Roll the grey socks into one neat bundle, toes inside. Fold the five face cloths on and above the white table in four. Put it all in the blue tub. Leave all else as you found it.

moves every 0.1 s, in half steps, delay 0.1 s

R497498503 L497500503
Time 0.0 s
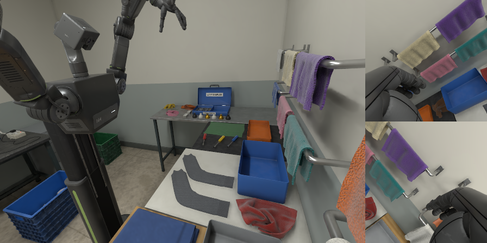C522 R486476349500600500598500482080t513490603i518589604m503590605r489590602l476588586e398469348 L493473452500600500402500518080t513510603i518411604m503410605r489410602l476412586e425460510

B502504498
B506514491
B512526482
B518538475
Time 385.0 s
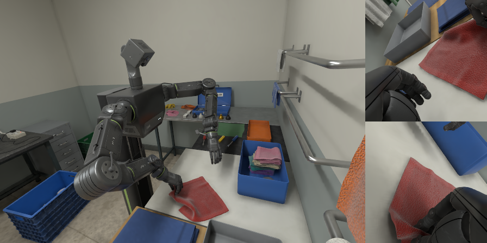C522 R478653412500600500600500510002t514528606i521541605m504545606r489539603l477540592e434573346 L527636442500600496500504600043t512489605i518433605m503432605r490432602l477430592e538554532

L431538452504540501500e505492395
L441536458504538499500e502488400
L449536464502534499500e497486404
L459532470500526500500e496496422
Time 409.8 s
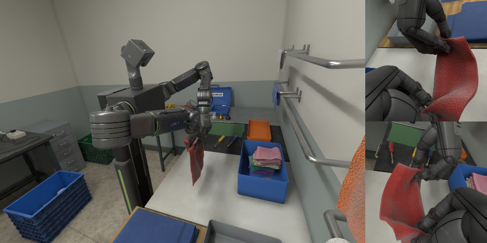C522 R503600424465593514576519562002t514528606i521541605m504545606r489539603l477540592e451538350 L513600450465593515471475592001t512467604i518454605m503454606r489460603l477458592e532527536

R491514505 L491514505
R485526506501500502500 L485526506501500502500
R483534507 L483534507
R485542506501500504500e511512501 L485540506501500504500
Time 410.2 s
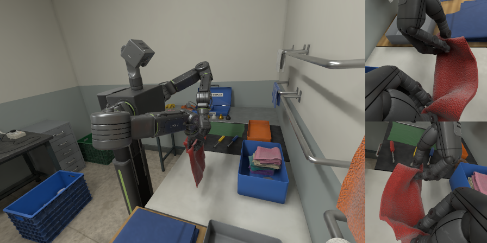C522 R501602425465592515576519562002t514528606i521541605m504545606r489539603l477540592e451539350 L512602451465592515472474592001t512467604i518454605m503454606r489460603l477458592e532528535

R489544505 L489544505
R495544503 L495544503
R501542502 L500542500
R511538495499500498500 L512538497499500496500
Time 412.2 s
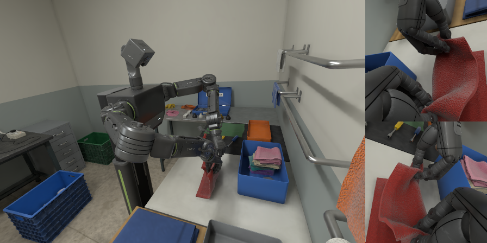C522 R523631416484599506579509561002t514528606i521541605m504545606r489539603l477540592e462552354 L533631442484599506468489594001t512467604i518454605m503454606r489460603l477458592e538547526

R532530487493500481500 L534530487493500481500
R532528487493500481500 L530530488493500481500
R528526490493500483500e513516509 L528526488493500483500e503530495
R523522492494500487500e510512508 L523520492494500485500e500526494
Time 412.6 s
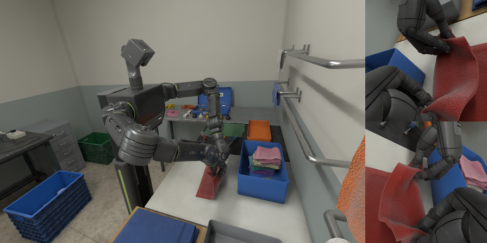C522 R528636414494600503579503561002t514528606i521541605m504545606r489539603l477540592e464555355 L539636440494600503467495594001t512467604i518453605m503454606r489460603l477458592e539553526

R517516493495500489500 L517516493495500489500i499511496
L510510497
L504506499
hold
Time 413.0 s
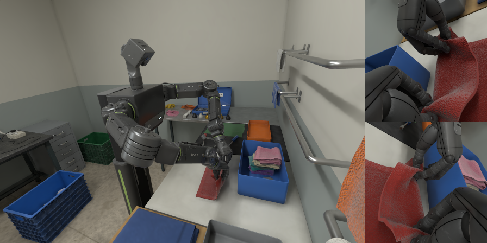C522 R532639412499600500579500561002t514528606i521541605m504545606r489539603l477540592e465557356 L542639439499600500467500594000t512467604i518454605m503454606r489460603l477458592e539557525

hold
hold
R500504500 L498502501
R499508498 L499508498r500501500
R499516496 L499516496
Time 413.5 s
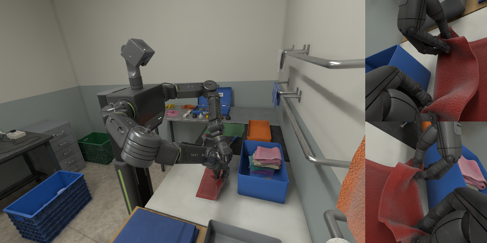C522 R532639412500600500579500561002t514528606i521541605m504545606r489539603l477540592e465557356 L542639438500600500467500594000t512467604i518454605m503454606r489460603l477458592e539557525

R499520496 L499520496
R497524497 L497524497
R494524500 L496524499
R488522503 L488522503
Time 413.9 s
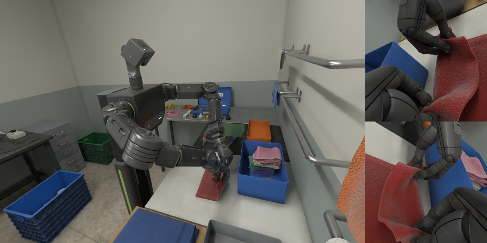C522 R532643411499600500579500561002t514528606i521541605m504545606r489539603l477540592e466559356 L543643438500600500467500594000t512467604i518454605m503454606r489461603l477458592e539559524

R481520507501500502500 L481520507500500500500
R474518511 L473516509501500502500
R471514514 L468514513
R467512515501500502500 L466512513501500502500
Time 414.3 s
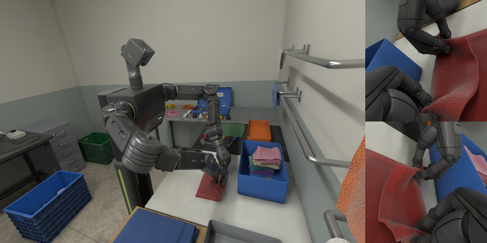C522 R529646412499600500579501561002t514528606i521541605m504545606r489539603l477540592e465562356 L540646439499600500467499594000t512467604i518454605m503454606r489461603l477458592e539563525

R466510513 L467512515501500502500
R465510516502500501500 L467510515501500504500
R467508515502500501500 L468508513
R472510512 L472510512
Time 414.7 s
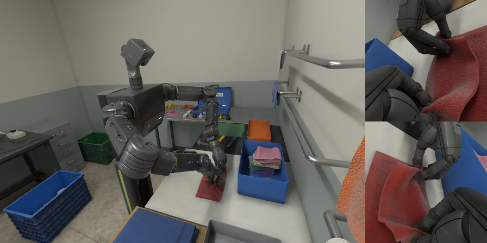C522 R524648415498600501579501561002t514528606i521541605m504545606r489539603l477540592e462565355 L535648441498600501467499594000t512467604i518454605m503454606r489461603l477458592e538566527

R477514508 L477512508500500500500
R483518507499500498500 L483518507499500498500
R489522505497500497500 L489522505499500496500
R493522504 L493522504499500496500
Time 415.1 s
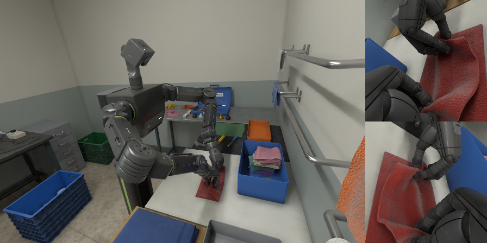C522 R521651416498600501579501561002t514528606i521541605m504545606r489539603l477540592e460568354 L531650442498600501467498594000t512467604i518454605m503454606r489461603l477458592e537569528

R494518502499500496500 L495518503499500496500
R496512501
L498506501
hold
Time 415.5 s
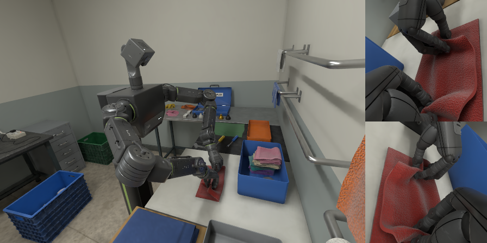C522 R520653416499600501579500561002t514528606i521541605m504545606r489538603l477540592e459571354 L531653442499600500467499594000t512467604i518454605m503454606r489461603l477458592e536572529

hold
hold
hold
R499498502
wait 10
R496500499t500522492i496493497m499496498r500503500l499503501 L497498505t503488495i499507497m501504498r500497500l498498501
R493498498t499504498i497507501m499509500r499513502l496514503 L496498507t501503500i500494500m500491500r499486502l497487503
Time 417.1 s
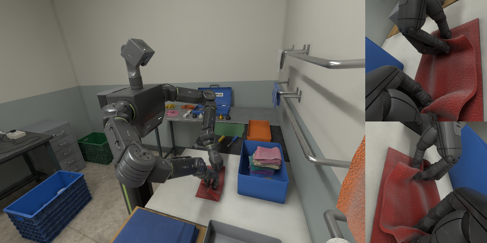C522 R520653416500600501579500561002t514528606i521541605m504545606r489538603l477540592e459572354 L531654442500600500467500594000t512467604i518454605m503454606r489461603l477458592e536572528

R493498496t499484499i499523502m499523500r498528502l498526502 L496498507t501522501i500479501m500482500r499473501l497476502
R493498496t500477499i500528501m500527500r499530500l500529499 L496498507t501528501i500477501m500478500r500470499l501470498
R493498496t500476499i499529498m500520499r501520498 L496498507t501525500i500479499r501480498l502480498
R491498496t500487499i499517497l501511498 L496498509t500513500m500488499r501489498l502489498
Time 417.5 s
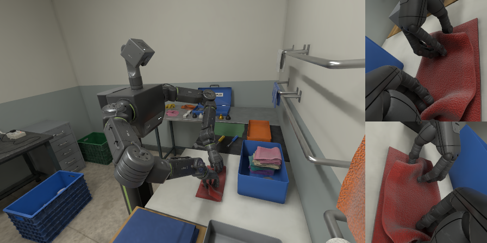C522 R520653415500600501579500561031t513517605i519558609m503564606r488562605l474563594e458571353 L531653443500600500467500594032t512483605i518437607m503438606r488437604l474436594e536572529

R491498496i499507498r501505499l502504499 L496498509t500504500i500495499l501496499
R491498496t500499500l502503499 L496498509
R493498496 L494498510
R493498496 L494498510
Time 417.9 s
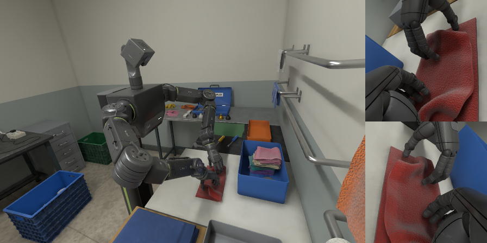C522 R519653415500600501579500561056t513504604i517574606m503573605r489573603l477574592e457571353 L530653444500600500467500594056t513495605i518426605m503427605r489426602l477425592e536572531

R493496496 L496498509
R491496496 L496496507
L496496507
R491498496 L496498507
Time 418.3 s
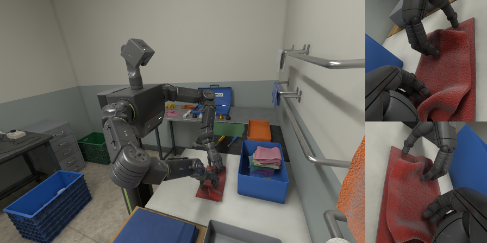C522 R518653414500600501579500561056t512504605i517574606m503574605r489574602l477575591e456571352 L530653446500600500467500594056t513495605i518426605m503426605r489426602l477425592e536572532

R491498496 L496498509
R491498496 L496498509
R493498496 L494498510
R493498496 L494498510
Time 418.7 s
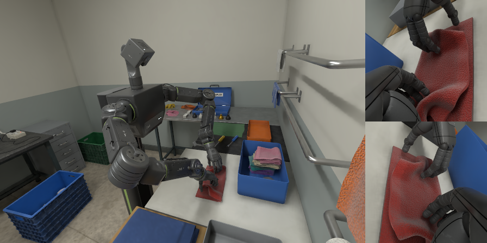C522 R516653413500600501579500561056t512504605i517574606m503574605r489574602l477575591e454571351 L529653447500600500467500594056t513495605i518426605m503426605r489426602l477425592e536572533

R493498496 L496498509
R491498496 L496498507
hold
L497498503
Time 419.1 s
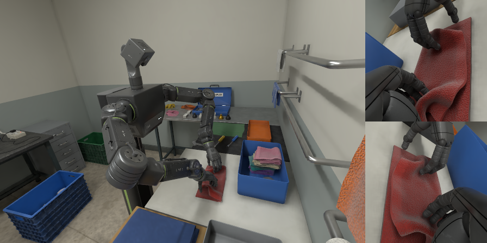C522 R516653412500600501579500561056t512504605i517574606m503574605r489574602l477575591e453570351 L529653448500600500467500594056t513495605i518426605m503426605r489426602l477425592e535572535

hold
hold
R498494501 L499494502t500502500i500498500m500498500r500498500l500497499
R498488501 L498486501499502498500
R496478501498502501500 L498478501499504498500
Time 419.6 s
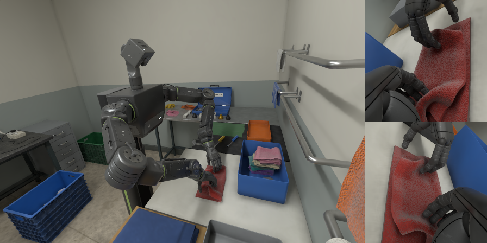C522 R515652412500600501579500561056t512504605i517574606m503574605r489574602l477575591e453570351 L529652448500600500467500594057t513496605i518425605m503425605r489425602l477424591e535572535

R496472499498504501500 L498472501500506500500
R495466495 L498468501500508500500
R496462493500506500500 L498468499500510500500
R495460489501510498500 L497470497500516500500
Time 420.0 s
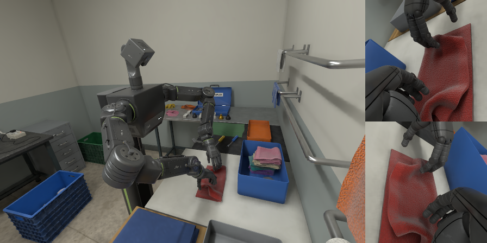C522 R515648411500600500580500560056t512504605i517574606m503574605r489574602l477575591e452568350 L529648448500600500470500595059t513496605i518424605m503424605r489424602l477422591e536569535

R493460483503514495500 L496474493498520501500
R492460469504520493500 L496478485498528501500
R490460457504524491500 L496480476498532501500
R491460444504528491500 L494482469498534501500
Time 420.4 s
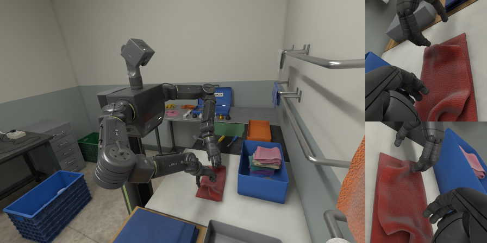C522 R514642408502600502585497552056t512504605i517574606m503574605r489574602l477575591e447566347 L528644447500600499482500598059t513496605i518424605m503424605r489424602l477422591e537564534

R491460436504530491500 L494486462498536501500
R492460434506530490500 L493490460498536501500
R497460435506530490500 L494492462498536499500
R502460437505530488500 L495496464499532498500
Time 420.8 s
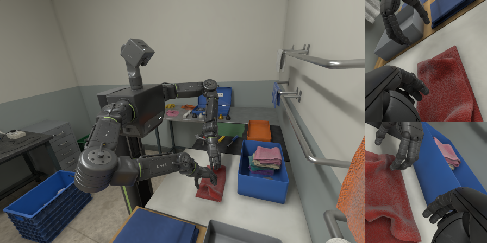C522 R513635398508600503592491538056t512504605i517574606m503574605r489574602l477575591e436565344 L527642441499600499502501600059t513496605i518424605m503424605r489424602l477422591e539555525

R507460440503530487500 L495500466499530498500
R511460441503530487500 L495506466500528500500
R514462443503528487500 L496508468498526501500e478446394
R518462445503528487500e474496497 L496510470498526499500e482476416
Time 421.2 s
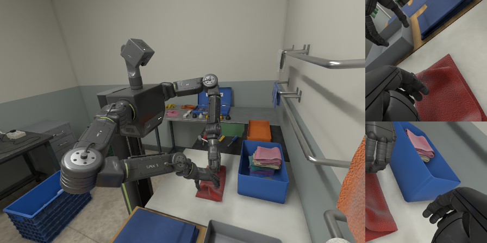C522 R515629388515599504596484522056t512504605i517574606m503574605r489574602l477575591e427563343 L527643435499600498519502598059t513496605i518424605m503424605r489424602l477422591e539545510

R519464447501526487500 L493514475500526500500e487500443
R520466457501522487500 L493514481502522499500e492508461
R516474467500518492500 L494516487502516499500e494512471
R511484478500512494500 L495510491502510499500e497512480
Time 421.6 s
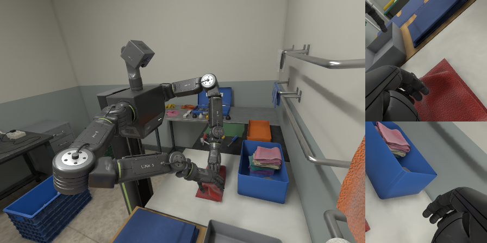C522 R518624379522597502597478508056t512504605i517574606m503574605r489574602l477575591e423563343 L526645430499600498532502595059t513496605i518424605m503424605r489424602l477422591e536543499

Le499510488
hold
hold
hold
